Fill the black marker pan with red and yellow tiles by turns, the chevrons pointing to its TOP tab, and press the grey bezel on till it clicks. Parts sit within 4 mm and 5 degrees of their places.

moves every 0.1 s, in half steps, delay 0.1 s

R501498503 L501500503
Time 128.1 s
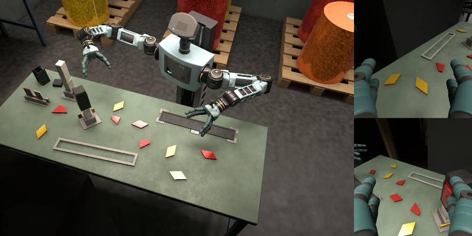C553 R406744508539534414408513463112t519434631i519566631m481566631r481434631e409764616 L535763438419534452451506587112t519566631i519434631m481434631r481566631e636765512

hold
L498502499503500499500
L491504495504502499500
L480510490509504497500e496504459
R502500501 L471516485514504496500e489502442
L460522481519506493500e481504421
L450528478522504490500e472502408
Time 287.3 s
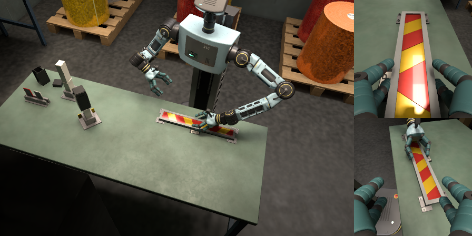C553 R495781513571557460451500413089t519447631i519553631m481553631r481447631e469791598 L545815477422558524529500596058t519537631i519463631m481458631r481542631e652746482

hold
hold
hold
L501504503
L501508503
L501514503
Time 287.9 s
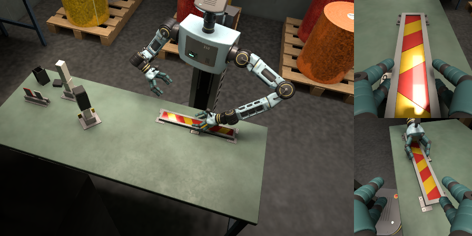C553 R495781513571557460451500413089t519447631i519553631m481553631r481447631e469791599 L545814477422557524529500596058t519537631i519463631m481458631r481542631e653746482

L499518502
L499522502
L499524502
hold
L499520502503500499500
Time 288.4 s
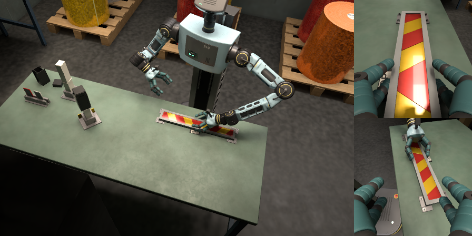C553 R495781514571557460451500413089t519447631i519553631m481553631r481447631e469791599 L545816477421557523529501596058t519537631i519463631m481458631r481542631e652747482

L500508500
L500498500
L500492500
L499490502
L499490502
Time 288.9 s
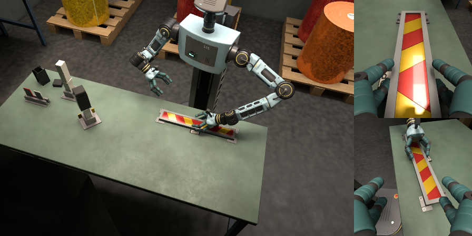C553 R495781514571557460451500413089t519447631i519553631m481553631r481447631e469791598 L545816477422558523529501596058t519537631i519463631m481458631r481542631e652746482

hold
hold
hold
hold
L501500503
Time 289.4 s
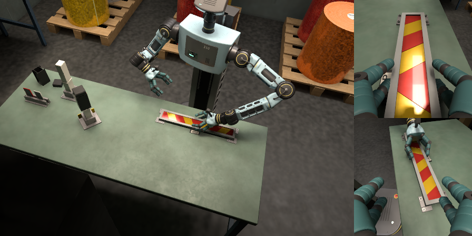C553 R495781513571557460451500413089t519447631i519553631m481553631r481447631e469791599 L545814477422557524529500596058t519537631i519463631m481458631r481542631e653746482

L502502501
L502504501
L501506503
L501504503
hold
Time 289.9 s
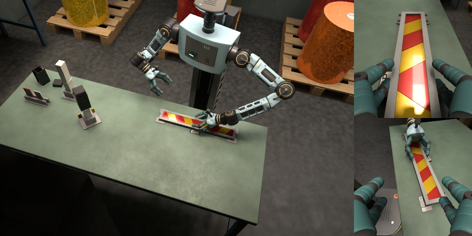C553 R495781513571557460451500413089t519447631i519553631m481553631r481447631e469791599 L545815477422557524529500596058t519537631i519463631m481458631r481542631e652746482

hold
hold
Lt500513500i500487500m500534494r500466494
Lm500532495r500468495
Lm500531496r500469496
Lm500530497r500470497
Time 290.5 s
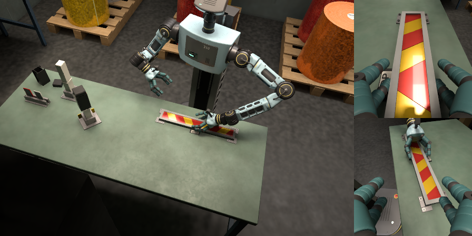C553 R495781513571557460451500413089t519447631i519553631m481553631r481447631e469791599 L545815477422557524529500596078t519548631i519454631m481458631r481542632e652746482

Lm500528497r500471497
Lm500527497r500473497
Lm500526497r500474497
Lm500524498r500476497
L499494502m500523498r500477497
L497484503m500521499r500479498
L497474503m500520499r500480498
L495468503m500519499r500482498
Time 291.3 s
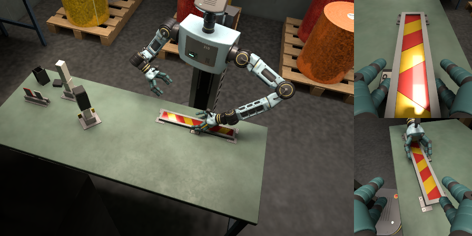C553 R495781513571557460451500413089t519447631i519553631m481553631r481447631e469791599 L545814477422557524529500596083t519550631i519451631m481457632r481542632e653746482

L497472503m500517499r500483498
Lm500516499r500485498
Lm500515499r500486499
L499496502m500513499r500487499
Lm500512499r500489499
Lm500510499r500490499
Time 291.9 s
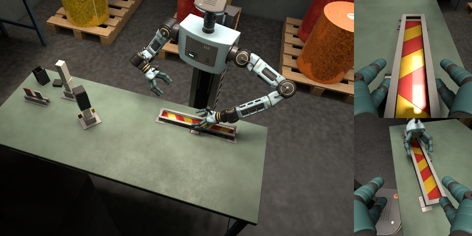C553 R495781513571557460451500413089t519447631i519553631m481553631r481447631e469791599 L545810477422557524529500596083t519550631i519451631m481457632r481543632e653744482

Lm500509499r500491499
L499504502m500507499r500492500
L501510503500498500500m500506500r500494500
L502516501m500505500r500495500
L504516501m500504500r500497500
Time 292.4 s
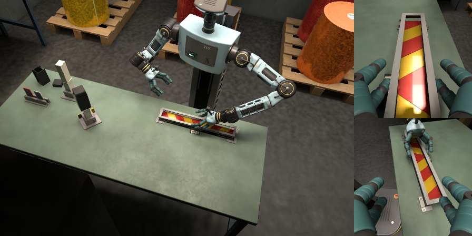C553 R495781513571557460451500413089t519447631i519553631m481553631r481447631e469791599 L544811477422557524529500596083t519550631i519451631m481457631r481543631e653744482

L504514499m500503500r500498500
L506510500m500502500r500499500
L506508500m500501500r500500501
L504506501m500499500r500501501
L501506503m500498500r500501500
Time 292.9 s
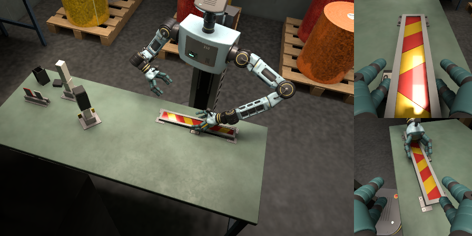C553 R495781513571557460451500413089t519447631i519553631m481553631r481447631e469791599 L545814477421557523528500596083t519550631i519451631m481456631r481545631e653745482

L499506502m500497500r500502500
Lm500496500r500503499
L499504502m500495499r500504499
hold
Lm500497500
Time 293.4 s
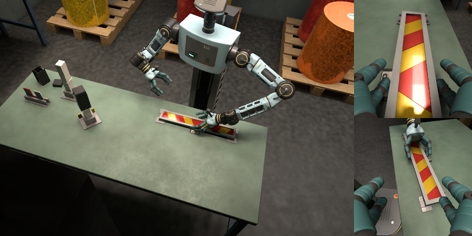C553 R495781513571557460451500413089t519447631i519553631m481553631r481447631e469791599 L545815477421557523528500596083t519550631i519451631m481453631r481548631e653746482

Lm500499500
hold
hold
hold
hold
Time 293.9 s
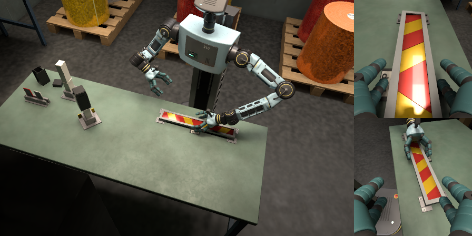C553 R495781513571557460451500413089t519447631i519553631m481553631r481447631e469791599 L545815477422557523528500596083t519550631i519451631m481450631r481550631e653746482

hold
hold
L511498497
L521496494
L530496490497500501500e519492520
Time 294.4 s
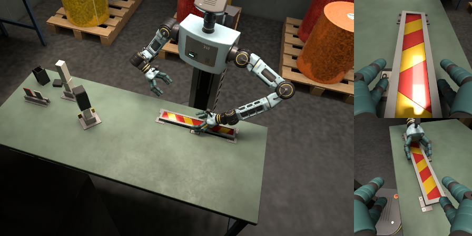C553 R495781513571557460451500413089t519447631i519553631m481553631r481447631e469791599 L546815477421557523528500596083t519550631i519451631m481450631r481550631e653746482

L532496491e523506532
L534498492e525518541
L535500490e525526548
L537500488e523528549
L538500485e522530551
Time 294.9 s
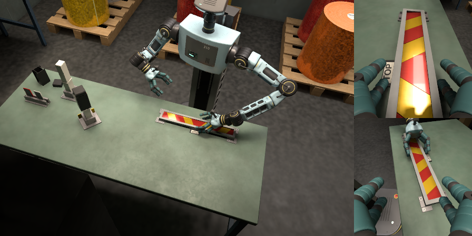C553 R495781513571557460451500413089t519447631i519553631m481553631r481447631e469791599 L552814475421557523529501596083t519550631i519451631m481450631r481550631e657746488

L543500484e521532555
L543500484e516534555
L535500488e511528545
L522500490e505524531
Le500520519
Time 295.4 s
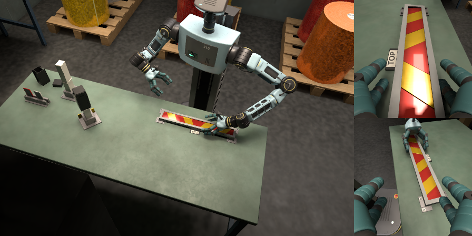C553 R495781513571557460451500413089t519447631i519553631m481553631r481447631e469791598 L560814472421557523528501596083t519550631i519451631m481450631r481550631e661753499

Le498520514
L501500498e496520511
Le496518511
hold
hold
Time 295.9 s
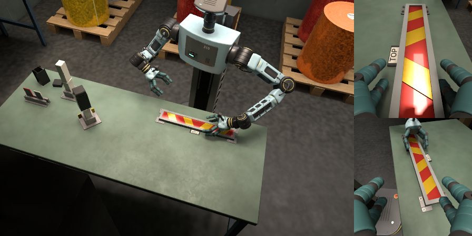C553 R495781513571557460451500413089t519447631i519553631m481553631r481447631e469791598 L561815470421557523528501596083t519550631i519451631m481450631r481550631e661757502

hold
Lr500499501
hold
L499498502501500498500
L500494506
L496488511
L485478516
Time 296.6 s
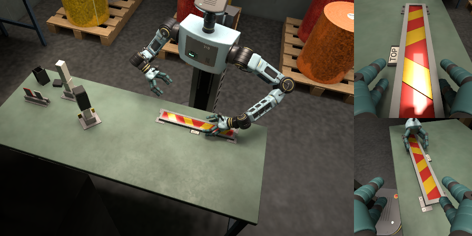C553 R495781513571557460451500413089t519447631i519553631m481553631r481447631e469791598 L561815470422558523528500596083t519550631i519451631m481450631r481551631e661757502

L469472520
L447474523
L430480524
L423490524
L430494522
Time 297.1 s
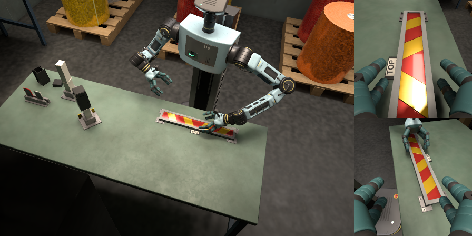C553 R495781513571557460451500413089t519447631i519553631m481553631r481447631e469791598 L554810474422558523528500596083t519550631i519451631m481450631r481550632e659756498

L453498517
hold
hold
hold
hold
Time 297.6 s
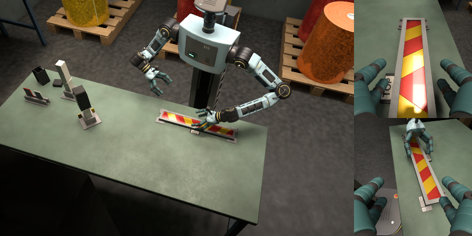C553 R495781513571557460451500413089t519447631i519553631m481553631r481447631e469791599 L544810477422558523528500596083t519550631i519451631m481450631r481550632e655761495

hold
Lt500497500i500502500m500503500
Lt500487500i500511500m500512500r500490499
Lm500512500
Lt500488500i500511500m500512500r500489500
Li500511500m500512500r500488500
Lt500495500i500505500m500505500r500489500
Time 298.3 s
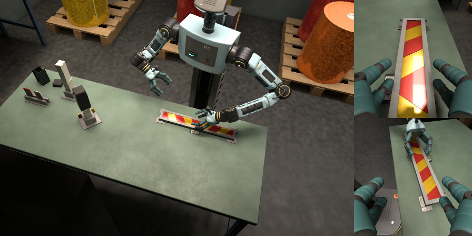C553 R495781513571557460451500413089t519447631i519553631m481553631r481447631e469791599 L544810477422558523528500596061t519538631i519460631m481461631r481541631e655761495

Lt500495500i500505500m500505500r500495500
Lt500499500i500501500m500501500
Lt500493499i500511498m500512498r500491498
Lt500498500i500503500m500502500r500497500
Lt500491498i500514497m500513497r500486497
